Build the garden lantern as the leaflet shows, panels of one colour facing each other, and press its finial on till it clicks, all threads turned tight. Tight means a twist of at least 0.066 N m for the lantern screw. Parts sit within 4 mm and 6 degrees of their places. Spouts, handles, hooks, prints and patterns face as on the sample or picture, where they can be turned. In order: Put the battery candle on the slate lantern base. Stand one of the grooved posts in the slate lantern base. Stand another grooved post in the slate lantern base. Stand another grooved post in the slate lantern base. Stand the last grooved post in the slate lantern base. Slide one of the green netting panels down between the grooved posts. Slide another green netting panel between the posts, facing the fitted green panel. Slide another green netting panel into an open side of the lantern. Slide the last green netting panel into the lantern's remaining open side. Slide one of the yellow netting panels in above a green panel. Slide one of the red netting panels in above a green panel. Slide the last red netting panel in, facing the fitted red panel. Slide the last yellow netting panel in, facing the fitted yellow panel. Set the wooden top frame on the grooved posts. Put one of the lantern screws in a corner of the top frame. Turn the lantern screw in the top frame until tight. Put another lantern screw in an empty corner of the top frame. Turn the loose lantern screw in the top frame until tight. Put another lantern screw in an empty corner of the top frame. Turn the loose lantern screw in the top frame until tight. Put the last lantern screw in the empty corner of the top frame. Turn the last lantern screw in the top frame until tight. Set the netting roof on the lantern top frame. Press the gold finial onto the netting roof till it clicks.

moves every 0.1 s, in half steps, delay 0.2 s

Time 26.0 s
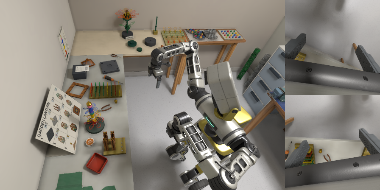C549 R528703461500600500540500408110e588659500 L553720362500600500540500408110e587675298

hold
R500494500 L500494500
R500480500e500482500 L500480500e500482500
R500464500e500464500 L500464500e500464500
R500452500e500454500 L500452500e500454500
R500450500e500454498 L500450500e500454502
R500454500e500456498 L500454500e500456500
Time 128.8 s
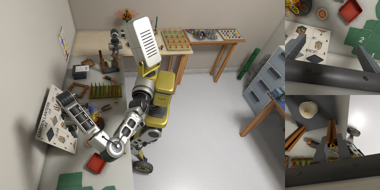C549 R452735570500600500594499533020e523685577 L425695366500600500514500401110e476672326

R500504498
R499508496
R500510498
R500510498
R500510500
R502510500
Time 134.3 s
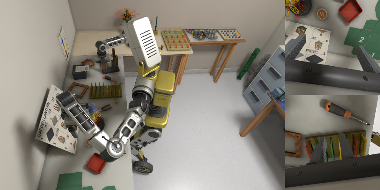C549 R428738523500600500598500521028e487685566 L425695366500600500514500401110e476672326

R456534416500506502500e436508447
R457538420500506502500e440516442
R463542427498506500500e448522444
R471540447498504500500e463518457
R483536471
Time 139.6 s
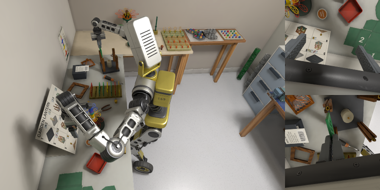C549 R416720577502600495594500535003e484678564 L425695366500600500514500401110e476672326

R499514504
R498518502
R498514500
hold
R500500500
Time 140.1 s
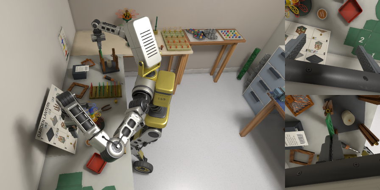C549 R416723578502600495594500535003e484680564 L425695366500600500514500401110e476672326

hold
R500502500
R501518496505500503500
R503538493509500504500
R503560495507500503500e517518512
R502576498
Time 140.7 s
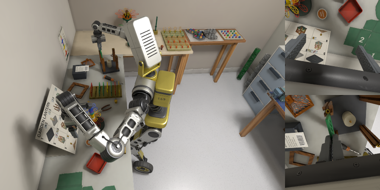C549 R416727577500600499594500535003e487682565 L425695365500600500514500401110e476672326

R500584498500502500500
R500586500
R502578502
R500566500
R500548500
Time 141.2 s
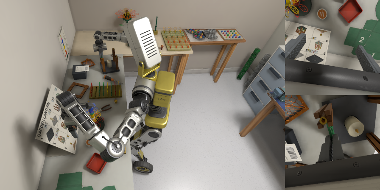C549 R416749576500600500594500534003e488690566 L425695366500600500514500401110e476673326

R500532500
R500516500
hold
hold
R500502500500502500524
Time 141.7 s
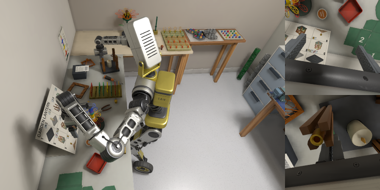C549 R416757577500600500594500534003e487693566 L425695365500600500514500401110e476673326

hold
R500500500500500500500
hold
hold
hold
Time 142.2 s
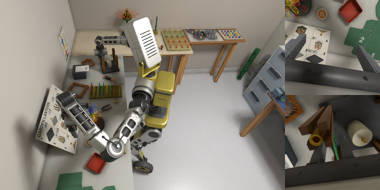C549 R416757576500600500594500534027e487693566 L425695365500600500514500401110e476673326

hold
R500480500
R500456500
R503430495e508466506
R506414488e508460506
R509408475500502500500e514462507
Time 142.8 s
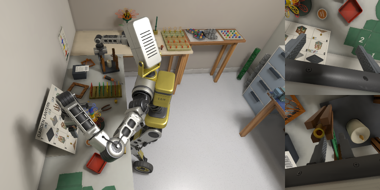C549 R416748576500600500594500534027e488689566 L425695366500600500514500401110e476673326

R513414460500504500500
R523430441500506498500
R530450425500506498500
R535478412500506500500
R536498408500508500500
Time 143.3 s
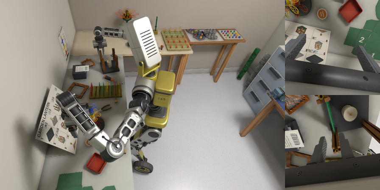C549 R421729566500600500595500531027e493682569 L425695366500600500514500401110e476672326

R536516406498508498500
R536528406498508498500e509504504
R536534408498508500500
R535536412500508500500
R533540412500506498500
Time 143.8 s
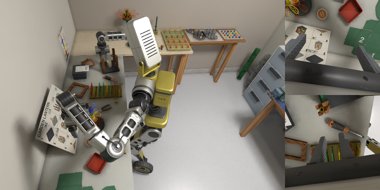C549 R431731541500600500597500524027e496683571 L425695366500600500514500401110e476672326

R533542412498506498500
R533542412498508498500
R534544414500508500500
R532546417500506500500e462512478
R530546423500506500500
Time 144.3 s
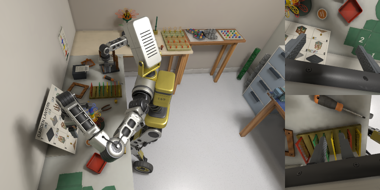C549 R441743515500600500599500516027e490688568 L425695366500600500514500401110e476672326

R522542444
R514536464498504500500
R507520484
hold
R500500500
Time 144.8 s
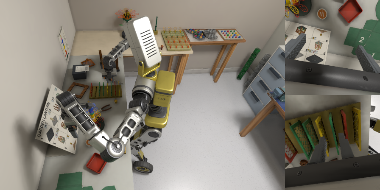C549 R446753501500600500599500513027e483691563 L425695366500600500514500401110e476672326

hold
R500504500
R500516500
R502530500
R502536500
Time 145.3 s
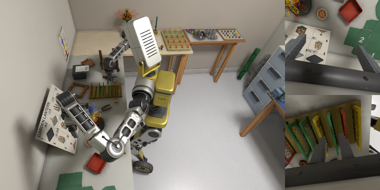C549 R446755501500600500599500513027e483692563 L425695365500600500514500401110e476672326

R500534500
R500520500
R500506500
hold
hold
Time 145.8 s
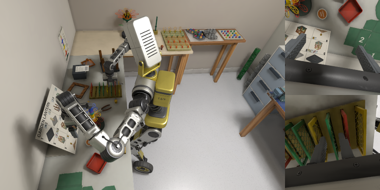C549 R446761501500600500599500513027e483695563 L425695365500600500514500401110e476672326

R500500500500500500472
hold
hold
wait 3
R500482500
R500462500
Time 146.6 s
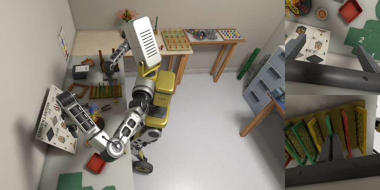C549 R447761501500600500599500513003e483695563 L425695366500600500514500401110e476672326

R500450502
R499446506
R498434527500498498500
R499426549500496498500
R500426570500494500500e554464531 Le500500500
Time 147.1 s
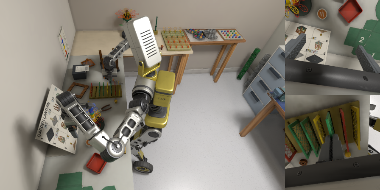C549 R446747504500600500599500513003e485690565 L425695365500600500514500401110e476672326

R499434584500494500500e563468533
R499440593498494498500
R499446595498492498500
R500450597500492500500
R500454598500494500500
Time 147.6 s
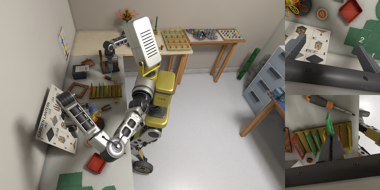C549 R446730526500600498598500519003e501683573 L425695366500600500514500401110e476672326

R500456598500494500500
R499458601500492500500
R499462603500492498500
R499464603498492498500
R497468603498492500500e513488501
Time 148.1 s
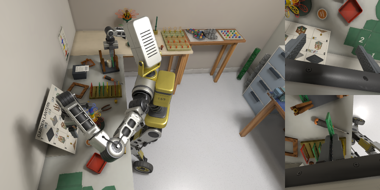C549 R446718554501600497597500526003e512682575 L425695365500600500514500401110e476672326

R497474605500492500500
R499488605500492500500
R498504597500492500500
R500522570
R499534539502496500500
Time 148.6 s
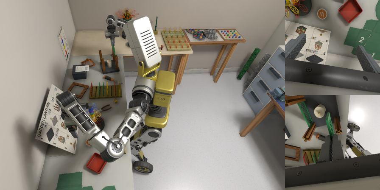C549 R445713581502600494595500533003e513680575 L425695366500600500514500401110e476672326

R500526516
R499510504
hold
hold
R500508498
R502514500
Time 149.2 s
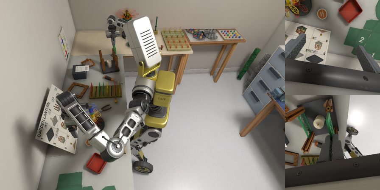C549 R445718587502600495594500534003e513681576 L425695365500600500514500401110e476672326

R500514502
R497510505
R497514505
R498520502
R500514500
